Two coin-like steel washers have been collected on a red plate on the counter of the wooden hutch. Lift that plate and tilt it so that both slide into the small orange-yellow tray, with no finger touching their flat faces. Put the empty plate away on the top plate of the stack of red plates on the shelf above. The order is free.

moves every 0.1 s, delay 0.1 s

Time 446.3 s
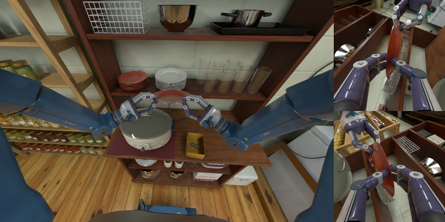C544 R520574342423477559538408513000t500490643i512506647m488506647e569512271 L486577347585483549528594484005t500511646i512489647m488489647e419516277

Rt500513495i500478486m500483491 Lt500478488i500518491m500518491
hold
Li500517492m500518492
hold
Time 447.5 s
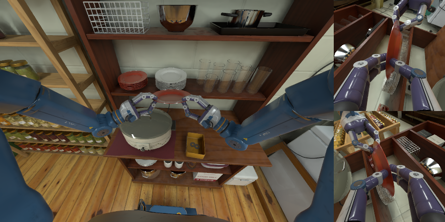C544 R520574342423477559537408513000t500489643i512506646m488506647e569512271 L486577347585483549528595484000t500508644i512491646m488491646e419516277

R502499497500501500500t500510496i500483490m500486493
R503498496t500503499i500494497m500495498
R505498494501500500500t500499500i500501500m500501500
R509497489501498501500t500497500i500503500m500503500 L497499498
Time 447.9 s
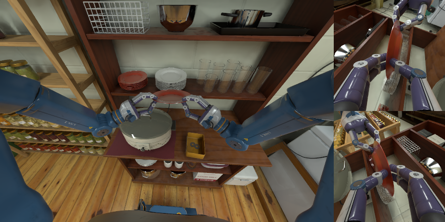C544 R520574341423477560537408513000t500489643i512506647m488506647e569511271 L486577347586483549528595484000t500509644i512491646m488491646e419516276

R515497483500496501500t500496500i500505500m500505500 L496498499
R522496478500495500500t500482500i500520499m500518499 L492490503502497500500
R527496475500494500500t500483502i500520500m500520500 L485481507503495501500i500519490
R533501481501496501500t500490501i500515500m500516500 L477474514504492501500
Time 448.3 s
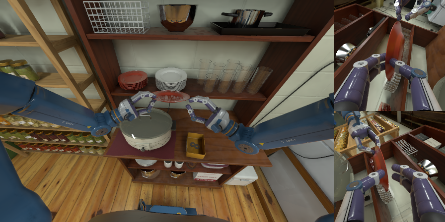C544 R525573336421476556537408514014t500481644i512513647m488512647e588514265 L485576348585483550528595484001t500508644i512490647m488491646e417516275

R537506490502498502500m500508500 L469470520505490502500
R536510499 L464473529504487503500
R534512502 L461480536503486505500
R528510501498501499500 L461487539502486506500
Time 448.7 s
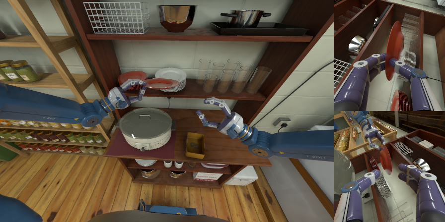C544 R537575333419473552539409513040t500471645i512528647m488528647e618531254 L474566357579483559526596493000t500508644i512490647m488491646e405516267

R522508498497501498500 L463491538501486507500
R515503496 L462494538501486507500
L462496536500486507500
L460498537500486508500
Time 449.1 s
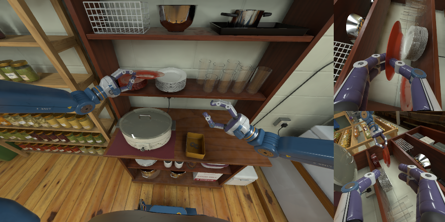C544 R545579334419475553537408515040t500471645i512528647m488528647e628543246 L457562376567490574515599499000t500508644i512490647m488491646e401518265

L461500537499486508500
L465501534499487507500
L470501529499488507500
L476500521500491506500
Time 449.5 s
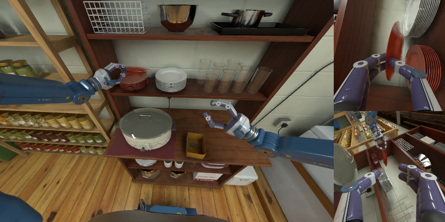C544 R545579334419476553537408515040t500471645i512528647m488528647e629543245 L444563390555497583506600499000t500508644i512490647m488491646e402520268

L482500514500493504500
L489500507t500481490
hold
hold
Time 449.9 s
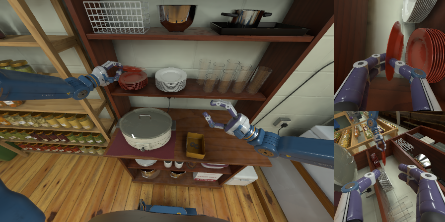C544 R545579334419476553537408515040t500471645i512528647m488528647e628543245 L436564398547501588500600499000t500508644i512490647m488491646e404521271

L499498496501499500500
hold
L498498497501499500500
hold
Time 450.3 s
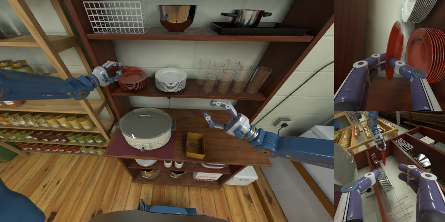C544 R545579334419476553537408515040t500471645i512528647m488528647e628543245 L436564398547501588500600499000t500508644i512491647m488491646e404521271

hold
L497503501
L497507506
L498512509
